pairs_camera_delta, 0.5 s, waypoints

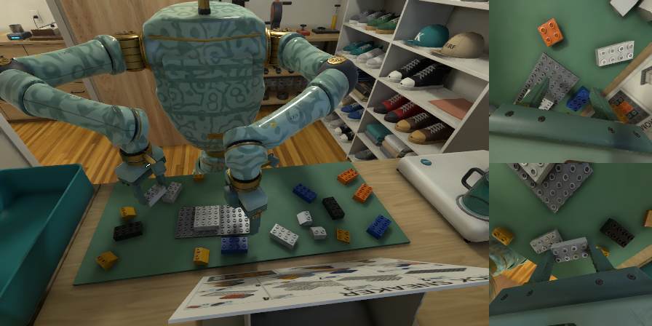R -251 78 614, 0 76 65, -43 59 -68, 62. L 1 131 556, 0 76 65, 47 58 -67, 77. Base. Camera 1366, 0 -76 -65

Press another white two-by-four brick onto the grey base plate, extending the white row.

R: position x=+74 y=+31 z=-31 rotation rx=-0.2 ry=-16.4 rz=-14.4 grip=-10 | L: position x=+73 y=+18 z=-15 rotation rx=-0.1 ry=-15.4 rz=-12.8 | base forward=+0 left=+0 turn_left=+0.0
